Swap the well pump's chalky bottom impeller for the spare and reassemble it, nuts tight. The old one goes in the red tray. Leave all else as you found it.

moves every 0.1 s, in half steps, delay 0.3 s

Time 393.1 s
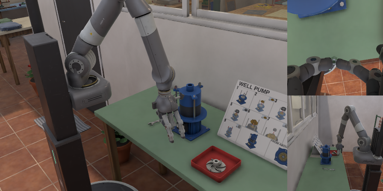C527 R519690541500600500562500421005t500483658i530596676m500511660r470596675e475534556

R564422513498412500500
R560422526498412500500
R554424539500412502500
R551428549500412502500
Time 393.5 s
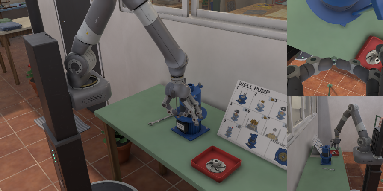C527 R532675541501600500596499471005t500483658i530596676m500511660r470596676e468530553

R550434553500416500500
R546446554500422500500
R536474543500436500500
R527502531500454502500
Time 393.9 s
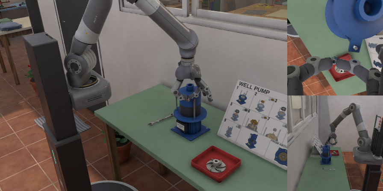C527 R543659551500600500593500536005t500483658i530596676m500511660r470596676e465528554

R514510514500476502500
R505504503502494500500
R498500500
hold
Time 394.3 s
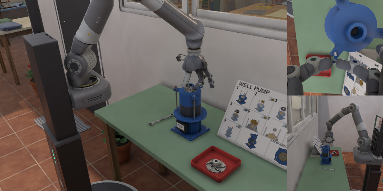C527 R549656558499600500574501568005t500483658i530596676m500511660r470596676e469530554

hold
R500506500
R500514500
R500516500
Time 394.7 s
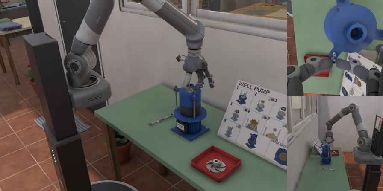C527 R549656558500600500574500567005t500483658i530596676m500511660r470596676e469530554

R500516500
R500512500
R500510500
R500508500
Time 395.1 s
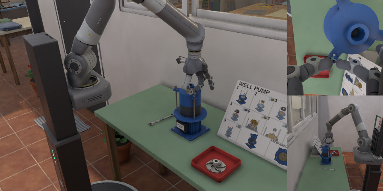C527 R549660558500600500574500567005t500483658i530596676m500511660r470596676e470531554

R500508500500502498500
R500504500500516498500
R500504498500532500500
R500504498500550502500
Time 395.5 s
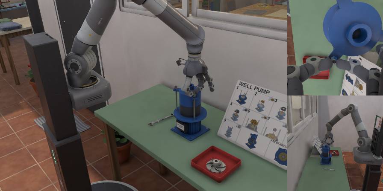C527 R549661558501600500576499565005t500483658i530596676m500512660r470596676e471531554

R500504498500568500500
R500504498500588500500
R500504498500602500500
R500504498500608500500e503500520
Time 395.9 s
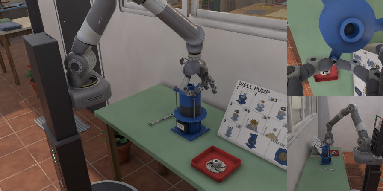C527 R549661558500600500594500535006t500483658i530596676m500512660r470596676e471531556

R498504498500608500500t500504497i500499500m500495498r500499501
R498504498500608500500
R498504498500608500500
R498504498500608500500
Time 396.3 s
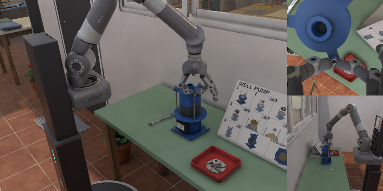C527 R549661557501600500591499458006t500483658i530595676m500512660r470596676e471531561

R496504499500610500500
R496504501500610500500
R496504501500608500500
R496504501500608500500
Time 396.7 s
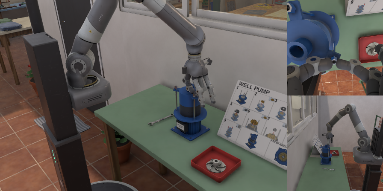C527 R549661557501600500530500405006t500483658i530595676m500512660r470595676e472531567

R496504503500608500500
R496504503500608500500e504504526
R496504503500608500500
R498504502500608500500
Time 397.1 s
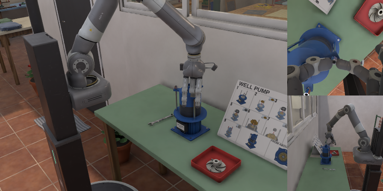C527 R549661557501600500442500419006t500483657i530595676m500512660r470595676e472532574

R499504504500608500500
R499502504502608500500
R501502504502602500500
R501502504500564502500
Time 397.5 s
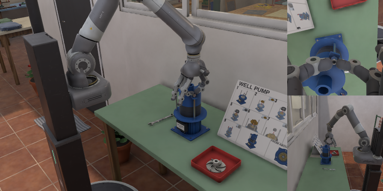C527 R548661557501600500403501477006t500483657i530595676m500512660r470595676e472533581

hold
R500502502500502500500
hold
hold
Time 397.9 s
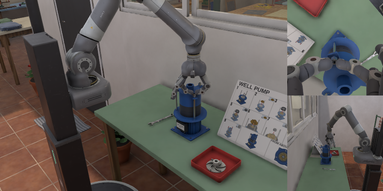C527 R548661558500600500403500526006t500483657i530595676m500512660r470595676e473535587

Rt500503499m500496499
Rt500501500m500499500
Rt500499500m500501500
Rt500498500m500502500
Rt500496500m500504500
Rt500495500m500505500
Rt500497500i500507497m500505500r500507497
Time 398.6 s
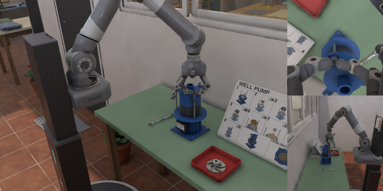C527 R548661558501600500403500526006t500482658i530595676m500512660r470595676e473535587

Rt500499500i500517491m500504500r500517491
Ri500517491r500522486
Ri500516490r500519487
Ri500514489r500514489
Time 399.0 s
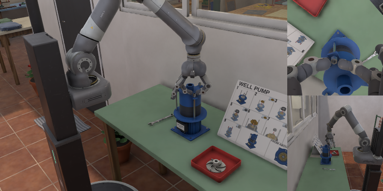C527 R548662558500600500403500526016t500478658i530601674m500518660r470601674e473535587

Ri500512491r500509493
R500496500i500509493r500505495
R500480500
R500464500
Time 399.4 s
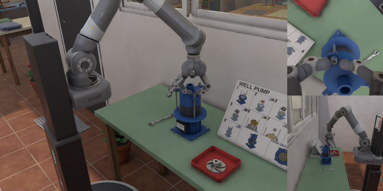C527 R548662558500600500403500526017t500478658i530620661m500519660r470622660e473535587

R500458500r500505496
R500462500i500501499r500505496
R500476500
Ri500502498r500503497
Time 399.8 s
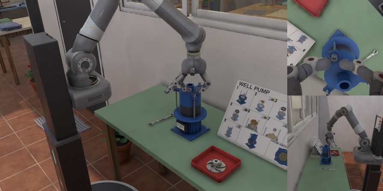C527 R548655558501600500403501526017t500478658i530623658m500519660r470620661e470533586

Rr500501499
hold
Rt500500501m500501501
Rt500492509i500498502m500508508r500495504
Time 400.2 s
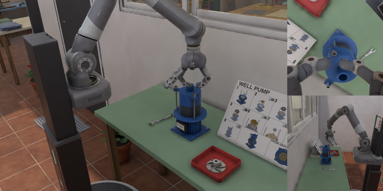C527 R548652558501600500403501526017t500478658i530623659m500519660r470624657e468532586

Rt500473519i500487510m500530519r500485512
Rt500447520i500481513m500549519r500475517
Rt500440512i500474516m500557511r500472517
Rt500454502i500484508r500478511
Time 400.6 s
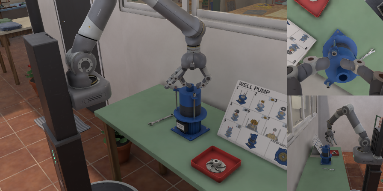C527 R548652558500600500403500526047t500465670i530615665m500535674r470617664e468532586

hold
Rt500487496i500502498m500512497r500495502
hold
R500500500500496500500t500500498i500497497m500499498r500495500
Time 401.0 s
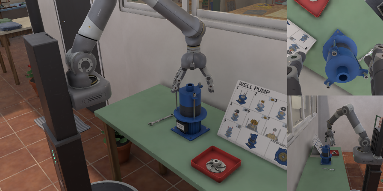C527 R548652558500600500403500526146t500414678i530590680m500583680r470592677e468532586

R500496500500470500500t500510499i500490497m500489499r500487500
R502492500500442500500t500511500m500488500
R502490500500430500500t500511500m500488500r500489500
R500490500500428500500t500508500i500491499m500488500r500489500
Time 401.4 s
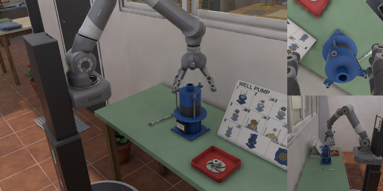C527 R548652558500600500401500516148t500412676i530583681m500584678r470585678e468531585

R500490500500428500500t500507500i500489500m500488500r500488500e492492471
R502492500500428500500t500506500i500488500m500488500r500488500e494494473
R502498498500434500500t500507499i500488500m500488500r500488500e499496480
R502506500500444500500t500507499i500488500m500488500r500488500
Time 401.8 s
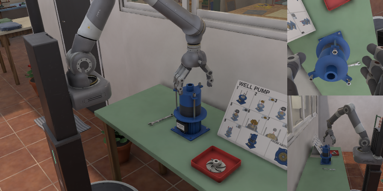C527 R549650558500600500407500462121t500424676i530572678m500568678r470570678e466529579

R500506502500468500500t500508499i500488500m500488500r500488500
R500502500500490500500t500509500i500488500m500488500r500488500
Rt500510500i500488500m500488500r500488500
Rt500511500i500488500m500488500r500488500
